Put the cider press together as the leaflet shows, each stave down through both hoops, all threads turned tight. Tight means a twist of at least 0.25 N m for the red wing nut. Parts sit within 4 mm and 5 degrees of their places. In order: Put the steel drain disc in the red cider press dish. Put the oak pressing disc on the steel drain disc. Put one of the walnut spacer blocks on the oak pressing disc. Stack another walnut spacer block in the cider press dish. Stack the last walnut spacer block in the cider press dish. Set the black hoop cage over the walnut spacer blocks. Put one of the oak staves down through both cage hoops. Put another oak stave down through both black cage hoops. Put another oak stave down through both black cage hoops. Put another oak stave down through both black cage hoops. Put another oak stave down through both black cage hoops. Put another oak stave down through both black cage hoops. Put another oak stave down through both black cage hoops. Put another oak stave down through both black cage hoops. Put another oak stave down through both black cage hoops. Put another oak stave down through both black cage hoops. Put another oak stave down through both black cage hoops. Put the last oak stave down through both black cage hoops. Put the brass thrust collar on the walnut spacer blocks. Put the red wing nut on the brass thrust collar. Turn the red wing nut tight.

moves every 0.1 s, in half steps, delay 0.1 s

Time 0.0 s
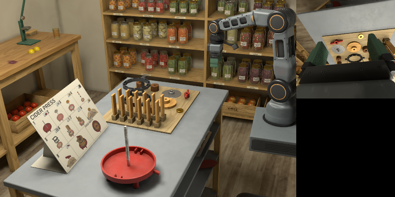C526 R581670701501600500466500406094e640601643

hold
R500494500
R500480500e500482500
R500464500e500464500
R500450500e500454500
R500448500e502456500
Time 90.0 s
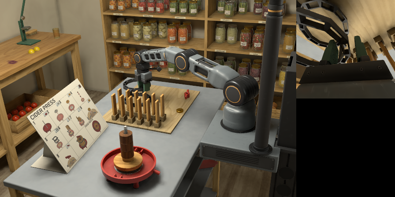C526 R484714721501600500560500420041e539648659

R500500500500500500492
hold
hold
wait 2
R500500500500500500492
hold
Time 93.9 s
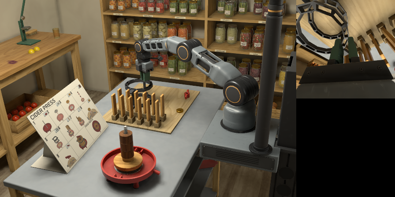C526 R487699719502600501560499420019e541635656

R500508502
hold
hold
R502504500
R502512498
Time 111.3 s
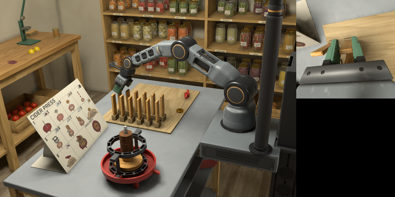C526 R448703701454587520540500592029e534628643

R504410490500494502500
R507394480500486502500
R510384467500474502500
R514384451500464502500
R517388433500454502500
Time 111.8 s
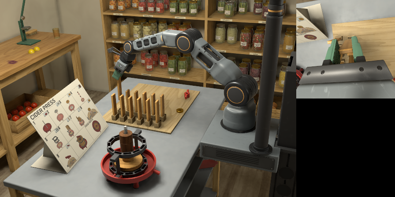C526 R449679697451586516531500595029e540616639

R520398415500448504500
R521408401500442504500
R523420391500438504500
R522434383498436502500
R522446377498434500500
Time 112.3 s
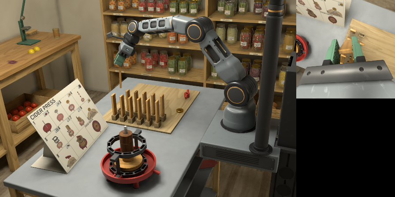C526 R454653675446584493485499599029e550602630

R524454369498430500500
R524464367498430500500
R522474365500430500500
R519482363500430498500
R519490363502432496500
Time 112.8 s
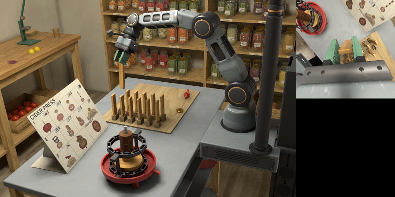C526 R460642642460584463432499573029e555595620

R519498363502434498500
R517508363502436498500
R516518367504440498500
R514530369504444498500
R512542375502450498500
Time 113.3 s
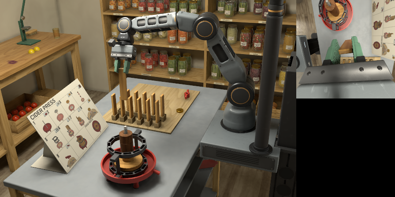C526 R464642607487586450403499524029e553595611

R511554391502460498500
R508558412502470500500
R505550442500482500500
R503534470
R502516490500498500500
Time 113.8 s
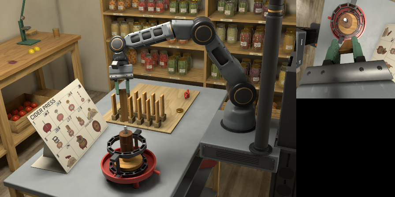C526 R466655582504587450400500492029e548597603

hold
hold
hold
R498504500
R498508498
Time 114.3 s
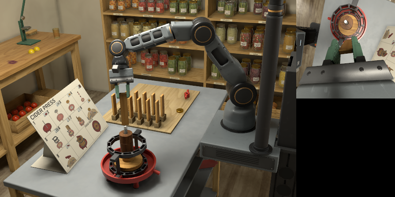C526 R466657580505587451400500491029e548597602

R498522496
R498536496498500500500
R498550498
R500556500
R500560502
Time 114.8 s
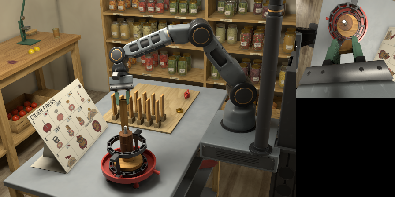C526 R466665580505586450400500491029e546598602

R500562500
R498568500
R500576500
R500576500
R498570500
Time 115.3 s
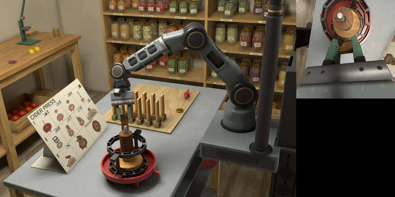C526 R466683579505586450400500491029e541602602

R498558500
R500546500
R500532500
R500520500
R500508500
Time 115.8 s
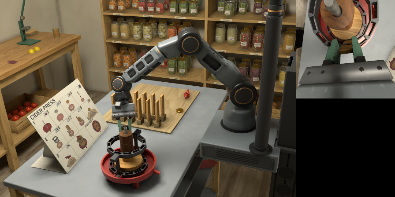C526 R466696579505586450400500491029e536607603

hold
hold
R500500500
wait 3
R500500500500500500510
R500500500500500500509
hold
hold
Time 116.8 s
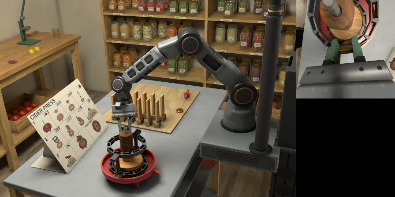C526 R466696579505586450400500491029e535607603

hold
hold
R500498502
R498492508
R499478518
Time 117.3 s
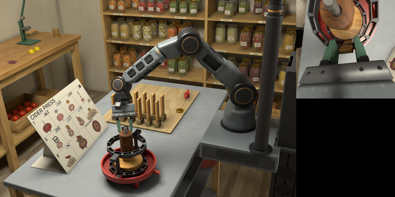C526 R466696580505586450400500491038e535607603

R502458534502502500500
R509444554504504500500
R518442577508508500500
R527454599512514499488
R538468614518518499500
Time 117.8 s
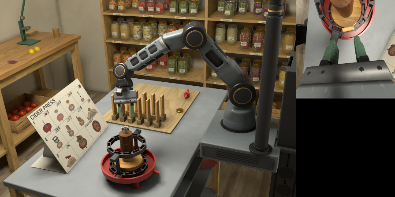C526 R468684593502588453400500495038e541602606

R548482622524522499500
R554496622528526499500
R558508621530528497500
R560520621532528494500
R562528621532528494500
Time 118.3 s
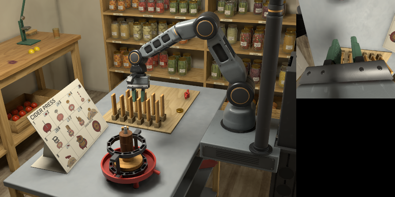C526 R481682624496596474401500517026e554594613

R564536617530526493500
R564544613526524493500
R557548605522520493500
R548546592518516493500
R535536562512508495500
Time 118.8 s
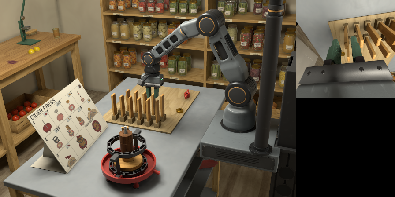C526 R497692652498600496407500537026e559593619

R522526537506504498500
R509512516
hold
hold
hold
R500506498
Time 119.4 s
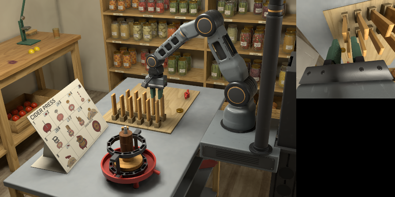C526 R501696659500600499408500540026e558595622

R500512496
R500524494502500500500
R498532494
R498536496
R500534498
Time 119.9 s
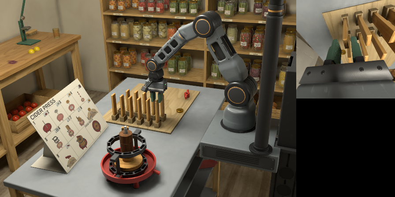C526 R501701658500600500408500540026e556596623

R500524500
R500514500500500500494
R500506500
hold
R500500500500500500494
